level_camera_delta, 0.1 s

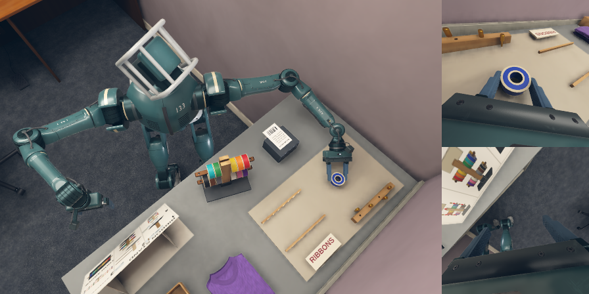R -489 1112 246, 0 100 0, -98 0 -18, 110. L 491 1233 405, 4 49 -87, -100 0 -4, 57. Base. Camera 1274, -1 91 41, 100 1 0

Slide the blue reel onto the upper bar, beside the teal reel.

R500500500 L484466495501505499494
